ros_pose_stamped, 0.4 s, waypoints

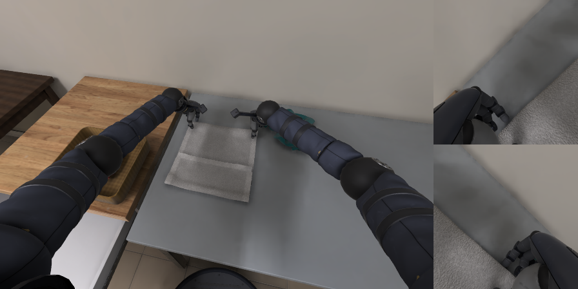R 698 -107 819, -3 0 -100, 100 1 -3, 20, tips 15 23 124, 15 72 126, 6 43 74, -10 40 66, -21 39 59. L 733 145 818, -3 1 -100, -95 30 4, 21, tips 15 -22 124, 15 -72 125, 6 -44 75, -10 -40 66, -22 -39 59. Base. Head 4 52. Camera 125 5 1448, 62 4 -79, 7 -100 0
right_pose: {position: {x: 0.6979, y: -0.1070, z: 0.8191}, orientation: {x: -0.703, y: -0.711, z: 0.012, w: 0.013}}
right_gripper: {position: 0.0198}
right_thumb: {thumb_x: 0.0151, thumb_y: 0.0226, thumb_z: 0.1243}
right_index: {index_x: 0.0154, index_y: 0.0716, index_z: 0.1258}
right_middle: {middle_x: 0.0062, middle_y: 0.0431, middle_z: 0.0745}
right_ring: {ring_x: -0.0098, ring_y: 0.0401, ring_z: 0.0659}
right_little: {little_x: -0.0209, little_y: 0.0389, little_z: 0.0592}
left_pose: {position: {x: 0.7334, y: 0.1451, z: 0.8179}, orientation: {x: 0.593, y: -0.805, z: -0.014, w: 0.011}}
left_gripper: {position: 0.0206}
left_thumb: {thumb_x: 0.0151, thumb_y: -0.0220, thumb_z: 0.1240}
left_index: {index_x: 0.0154, index_y: -0.0717, index_z: 0.1254}
left_middle: {middle_x: 0.0063, middle_y: -0.0436, middle_z: 0.0746}
left_ring: {ring_x: -0.0098, ring_y: -0.0402, ring_z: 0.0663}
left_little: {little_x: -0.0216, little_y: -0.0388, little_z: 0.0593}
base: {forward: 0.0000, left: 0.0000, turn_left: 0.000}
head: {pan: 0.069, tilt: 0.906}

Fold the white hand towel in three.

right_pose: {position: {x: 0.6984, y: -0.1067, z: 0.8145}, orientation: {x: -0.702, y: -0.712, z: 0.011, w: 0.011}}
right_gripper: {position: 0.0194}
right_thumb: {thumb_x: 0.0152, thumb_y: 0.0228, thumb_z: 0.1248}
right_index: {index_x: 0.0154, index_y: 0.0696, index_z: 0.1248}
right_middle: {middle_x: 0.0062, middle_y: 0.0432, middle_z: 0.0747}
right_ring: {ring_x: -0.0099, ring_y: 0.0401, ring_z: 0.0656}
right_little: {little_x: -0.0203, little_y: 0.0389, little_z: 0.0596}
left_pose: {position: {x: 0.7329, y: 0.1442, z: 0.8132}, orientation: {x: 0.593, y: -0.805, z: -0.014, w: 0.011}}
left_gripper: {position: 0.0179}
left_thumb: {thumb_x: 0.0155, thumb_y: -0.0247, thumb_z: 0.1240}
left_index: {index_x: 0.0154, index_y: -0.0687, index_z: 0.1254}
left_middle: {middle_x: 0.0061, middle_y: -0.0441, middle_z: 0.0740}
left_ring: {ring_x: -0.0100, ring_y: -0.0410, ring_z: 0.0659}
left_little: {little_x: -0.0213, little_y: -0.0388, little_z: 0.0591}
base: {forward: -0.0002, left: 0.0000, turn_left: 0.000}
head: {pan: 0.069, tilt: 0.904}
